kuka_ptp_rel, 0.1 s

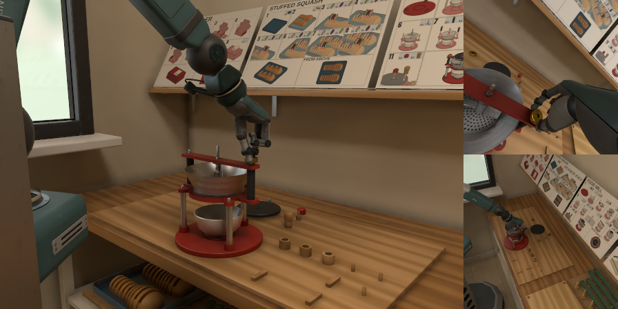R joints 54 6 127 10 0, 349 -369 225, 0 0 -100, 59 -81 0, 2, tips 1 35 124, 29 59 125, 6 44 71. Torso joints 650. Base. Camera -472 -365 382, 98 4 -18, 4 -100 0

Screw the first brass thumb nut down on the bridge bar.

GRIP(0.0)
SET_thumb({thumb_x 2.0, thumb_y -1.2, thumb_z -0.4})
SET_index({index_x -1.1, index_y 0.2, index_z -0.2})
